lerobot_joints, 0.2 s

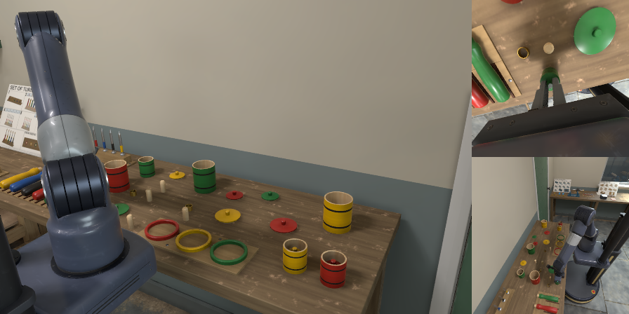R joints -57 46 96 0 39 57, 291 358 856, 0 0 -100, 0 -100 0, 12. Torso joints 530. Base. Camera -388 -658 1432, 79 49 -38, 51 -86 -4
{"j1.pos": -57.1, "j2.pos": 45.5, "j3.pos": 95.8, "j4.pos": 0.3, "j5.pos": 38.8, "j6.pos": 56.9, "grip.pos": 11, "t1.pos": 529.8, "forward.pos": 0.0, "left.pos": 0.0, "turn_left.pos": 0.0}

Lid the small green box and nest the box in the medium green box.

{"j1.pos": -57.1, "j2.pos": 40.8, "j3.pos": 95.3, "j4.pos": 0.3, "j5.pos": 44.1, "j6.pos": 56.9, "grip.pos": 0, "t1.pos": 530.1, "forward.pos": 0.0, "left.pos": 0.1, "turn_left.pos": 0.0}
